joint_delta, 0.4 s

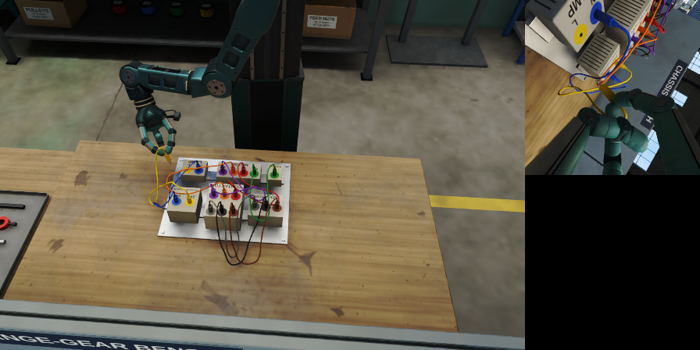R joints 105 18 73 23 -111 -121, 154 -312 971, 87 36 -35, 34 8 94, 16, tips 0 30 106, 10 6 149, -6 4 147. Torso joints 825. Base. Camera 988 -69 1866, -63 3 -77, 5 100 0

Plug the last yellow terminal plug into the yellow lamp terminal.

R397522528421491225485t500500500i495497497m506497496
